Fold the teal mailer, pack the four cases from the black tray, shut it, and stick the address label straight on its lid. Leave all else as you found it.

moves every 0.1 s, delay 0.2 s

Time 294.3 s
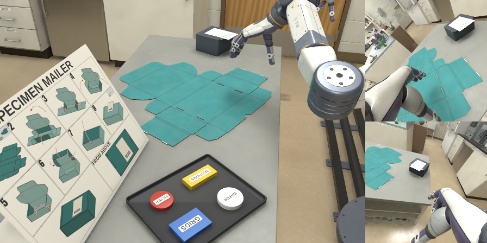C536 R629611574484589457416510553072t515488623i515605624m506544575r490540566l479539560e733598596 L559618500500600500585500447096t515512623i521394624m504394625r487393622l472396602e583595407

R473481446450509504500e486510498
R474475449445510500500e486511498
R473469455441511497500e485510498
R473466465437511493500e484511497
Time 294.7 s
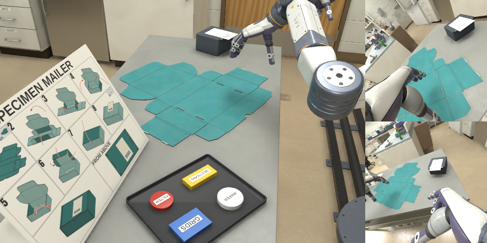C536 R617604550472545415420538546072t515488623i515605624m506544575r490540566l479539560e727602595 L559618500500600500585500447096t515512623i521394624m504394625r487393622l472396602e583595407

R471466475432512488500e483512496
R469470488429512483500e482513495
R467478500428512478500e483513495
R464488510425512475500e482514494
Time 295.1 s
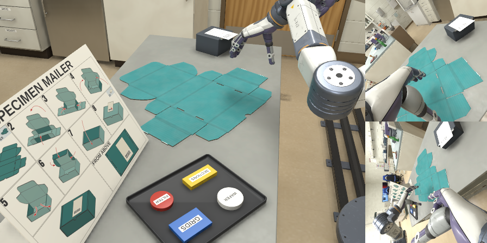C536 R605587537458469415433574506072t515488623i515605624m506544575r490540566l479539560e720606594 L559618500500600500585500447096t515512623i521394624m504394625r487393622l472396602e583595407

R461500517424512473500
R460511521424512472500
R460519521427512473500
R463524518431513475500
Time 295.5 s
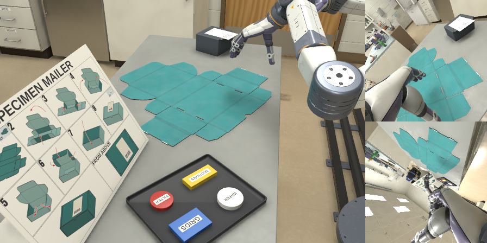C536 R589582544428433483456564437072t515488623i515605624m506544575r490540566l479539560e711612590 L559618500500600500585500447096t515512623i521394624m504394625r487393622l472396602e583595407

R466526513435514477500e467508487
R471528506439515479500e467507486
R475530499442515480500e466505485
R481534492445516480500e467504484
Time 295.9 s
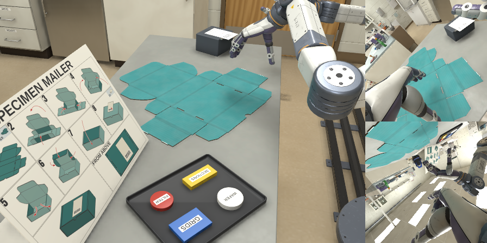C536 R574593553413479545454502411072t515488623i515605624m506544575r490540566l479539560e699615585 L559618500500600500585500447096t515512623i521394624m504394625r487393622l472396602e583595407

R487536484449516480500e468503483
R493538477453516479500e469502482
R498537472457516479500e471502481
R504534468461517479500e472500481
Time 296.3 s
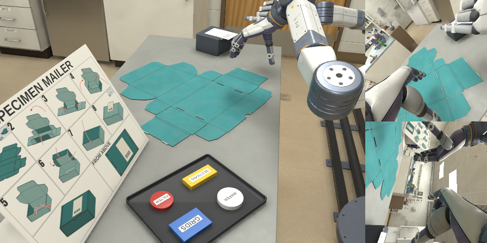C536 R567610549428543555431460440072t515488623i515605624m506544575r490540566l479539560e686617578 L559618500500600500585500447096t515512623i521394624m504394625r487393622l472396602e583595407

R509531466465517479500e475499482
R513528464469516479500e476498482
R515524465474516480500e478497483
R517520467479515481500e480498483
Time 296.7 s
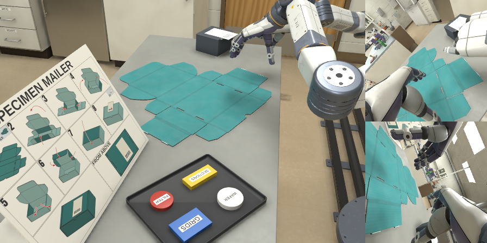C536 R571626535459585533409463481072t515488623i515605624m506544575r490540566l479539560e676617571 L559618500500600500585500447096t515512623i521394624m504394625r487393622l472396602e583595407

R518516469482514482500e482498484
R518512472485512484500e485498486
R517509476489510485500e487497488
R515507479491509487500e489497489
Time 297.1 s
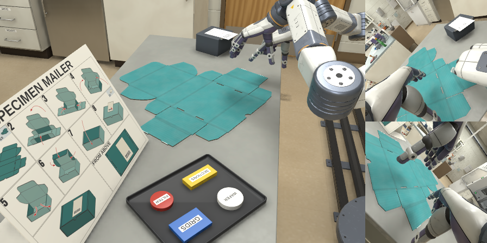C536 R579634521488599511401487508072t515488623i515605624m506544575r490540566l479539560e669617564 L559618500500600500585500447096t515512623i521394624m504394625r487393622l472396602e583595407

R513505483494507490500e491498491
R511503488496505492500e493499492
R508501492497504494500e495499495
R504500496
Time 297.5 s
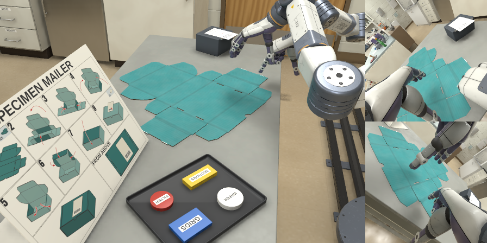C536 R586637513505600500402505520072t515488623i515605624m506544575r490540566l479539560e665616560 L559618500500600500585500447096t515512623i521394624m504394625r487393622l472396602e583595407

R501501498
hold
R500500500
hold
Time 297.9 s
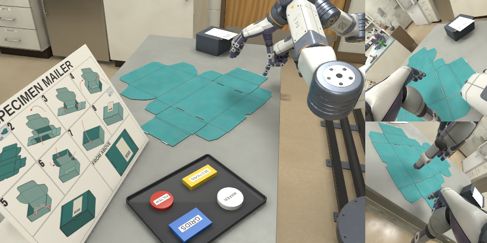C536 R588637511509600498403509523072t515488623i515605624m506544575r490540566l479539560e665616560 L559618500500600500585500447096t515512623i521394624m504394625r487393622l472396602e583595407

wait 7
L481504490500497499500
L463509481499495499500
L452511475499493498500
R499500500500500499500 L451511475500493498500
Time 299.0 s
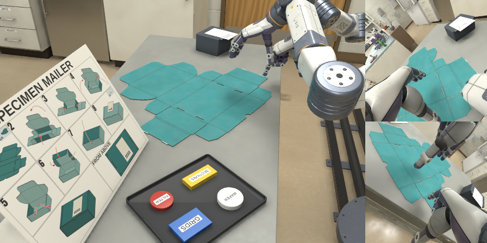C536 R588637511509600498403509523072t515488623i515605624m506544575r490540566l479539560e665616560 L554619498501600500586499449096t515512623i521394624m504394625r487393622l472396602e583595405

R500500500 L452511475500493499500
L453512475499494499500
L453512475499494499500e500497497
L453512475499493499500
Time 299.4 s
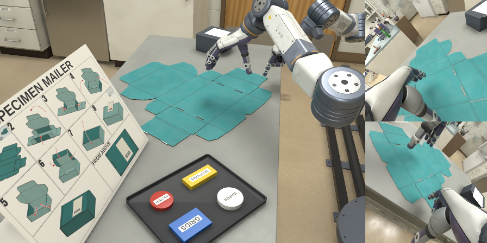C536 R588637511510600498403510523072t515488623i515605624m506544575r490540566l479539560e664616560 L535623487504600499590496457096t515512623i521394624m504394625r487393622l472396602e584596402

L453513475499493499500
L454514476499493499500
L454515477499493499500
L453517477499493499500
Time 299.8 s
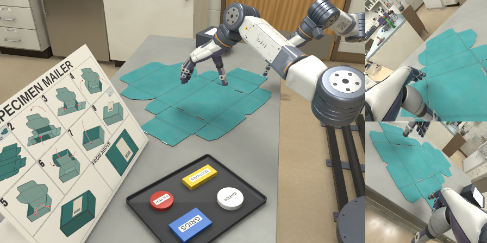C536 R588637511510600498403510523072t515488623i515605624m506544575r490540566l479539560e664616560 L516628477507600498594493465096t515512623i521394624m504394625r487393622l472396602e584595403

L454517477499493499500
L456516478500494499500
L472510486500496500500
hold
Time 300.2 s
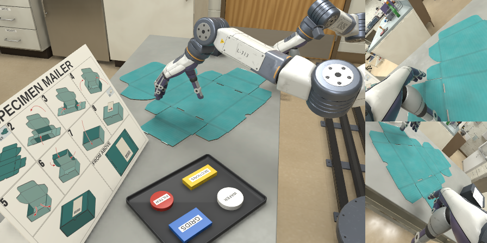C536 R588637511510600498403510523072t515488623i515605624m506544575r490540566l479539560e664616560 L498635467510599498596490475096t515512623i521394624m504394625r487393622l472396602e582594414

L499500500
hold
hold
hold
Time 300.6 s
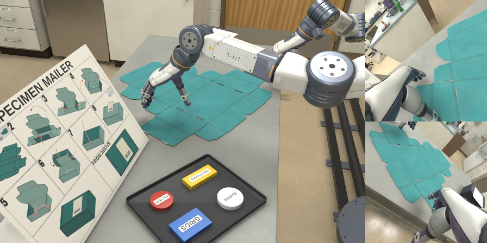C536 R588637511510600498403510523072t515488623i515605624m506544575r490540566l479539560e664616560 L493637464510600498597490477096t515512623i521394624m504394625r487393622l472396602e582593416

hold
hold
hold
hold
hold
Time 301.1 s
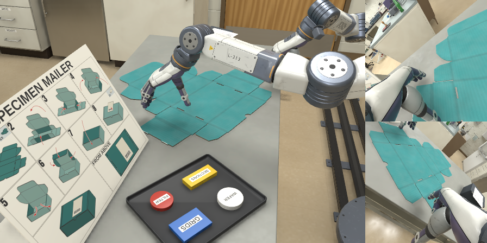C536 R588637511510600498403510523072t515488623i515605624m506544575r490540566l479539560e664616560 L493637464509600498597490477096t515512623i521394624m504394625r487393622l472396602e582594416

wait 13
R500504500 L500503500
R500521500 L500520500
R499537500 L499537499
R499534500 L499535499
R499520500 L499520500
R501510500 L500509500
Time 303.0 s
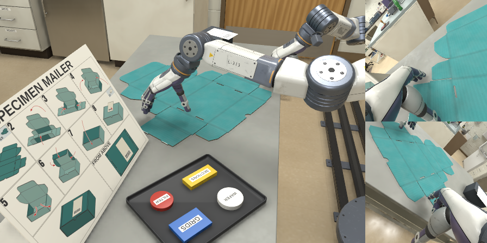C536 R587647511510599498403510523072t515488623i515605624m506544575r490540566l479539560e667621559 L493646464510600498597490477096t515512623i521394624m504394625r487393622l472396602e583598417

R501510500 L501511500
R499510500 L500511500
hold
Ri502497501
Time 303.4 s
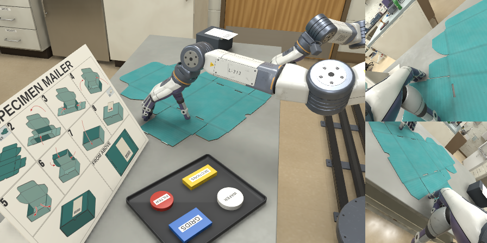C536 R588649511507600498403508523073t515488623i514607623m506544575r490540566l479539560e668622559 L493648464507600499597493477096t515512623i521394624m503393624r487393622l472396602e583599416

hold
Lm501501502
hold
Ri502496502
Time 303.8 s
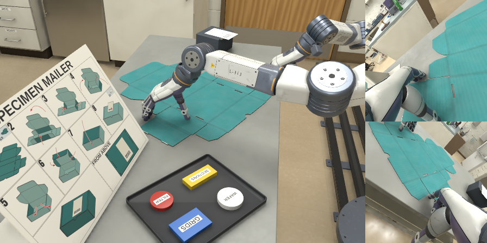C536 R588649511506600499403506523073t515488623i514607623m506544575r490540566l479539560e668622559 L493649464506600499597494477096t515512623i521394624m503394625r487393622l472396602e583600416

hold
Ri503496501
Ri503496501 Lm502500501
R497506500i503495501 L502508500
R492501500i502493502 L507503500e500497492
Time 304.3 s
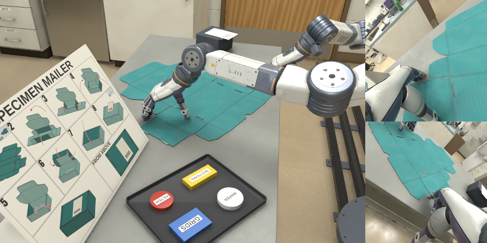C536 R588649511506600499403506523072t515488623i515607623m506544575r490540566l479539560e668622559 L493648464506600499597494477096t515512623i521394624m503394625r487393622l472396602e583600416

R493499501i502492503 L514501498
R500500505i502493503 L522501494
R509501510i502494502 L528501489m500504501
R513502513i500493502 L530501487m500505501
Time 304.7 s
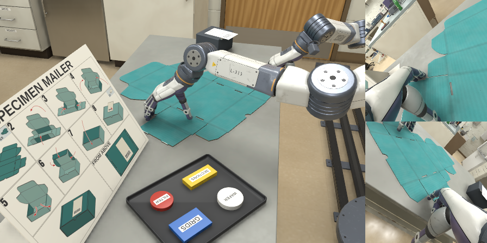C536 R586649511508600498403508523069t515488623i516601625m506544575r490540566l479539560e667621559 L496648464507600498597492477096t515512623i521394624m505390625r487393622l472396602e584600408

R514502514 L530501487m499506501
R514503514i499495501 L531502486
R514503512 L533502485
R514503511i498497500e512500512 L534502483
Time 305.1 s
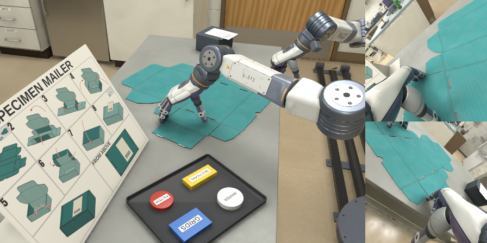C536 R590648516508600498403508523068t515488623i517598626m506544575r490540566l479539560e672622564 L508648459508600498597492477096t515512623i521394624m505393626r487393622l472396602e587602393

R514503510 L535502482
R513503508 L534502481e513492466
R511503506 L533502480
R509503504i499497501 L532502480m499503500
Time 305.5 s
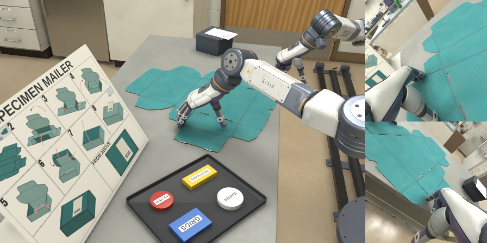C536 R595648520508600498403508523068t515488623i516598626m506544575r490540566l479539560e677622568 L522648452508600498597492477096t515512623i521394624m504394626r487393622l472396602e593601379

R508503502 L530502480
R507503500 L527502481
R506503499 L524501482
R505502498 L521501484
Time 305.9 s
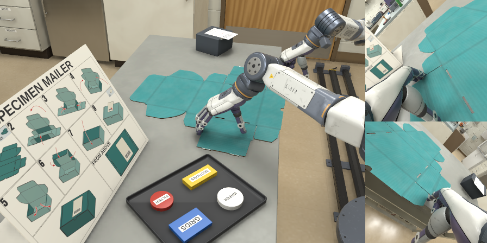C536 R599648522508600498403508523068t515488623i515599626m506544575r490540566l479539560e679623569 L534648445508600498597492477096t515512623i521394624m504395625r487393622l472396602e599597368

R504502498i500496500 L515502488
Ri500497500 L508502494
Ri501498500 Lm500501501
hold
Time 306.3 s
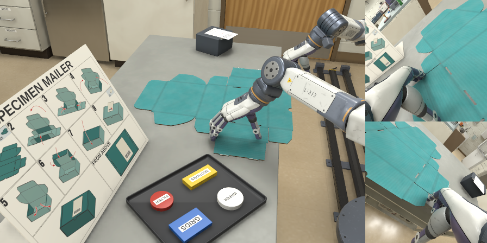C536 R600648521508600498403509523068t515488623i514598625m506544575r490540566l479539560e679623570 L542648439508600498597491477096t515512623i521394624m504395625r487393622l472396602e604594362

hold
Ri501497501
Lm500501500
Ri501496501 Li500501500
Ri502496501 Lm501501500
Ri502495501
R500503499 Lm501500500
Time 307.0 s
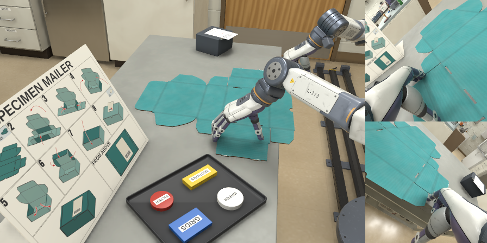C536 R600648521508600498403509523068t515488623i515598625m506544575r490540566l479539560e679623570 L542648439509600498597491477096t515512623i521394624m504394625r487393622l472396602e604594362

Li500501501
Ri501495501
hold
Lm500500501
Ri502494502
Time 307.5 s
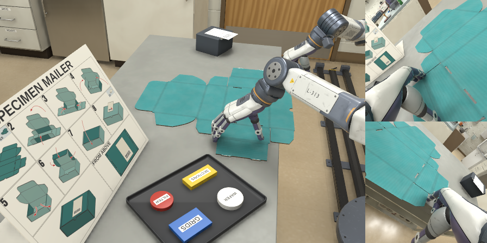C536 R600648521508600498403508523068t515488623i515597626m506544575r490540566l479539560e679623570 L542648439509600498597491477096t515512623i521394624m504394625r487393622l472396602e604594362

hold
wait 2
Ri501496501
Ri501497500
Ri501498500
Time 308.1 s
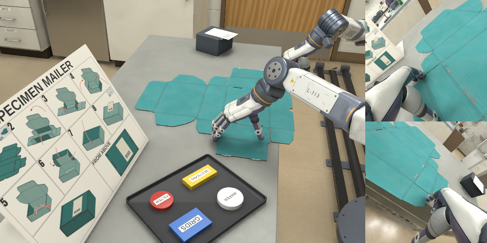C536 R600648521508600498403508523067t515488623i516596626m506544575r490540566l479539560e679623570 L542648439509600498597491477096t515512623i521395624m504394626r487393622l472396602e604594362

hold
Ri501498500 Li500500499
hold
Ri501498501
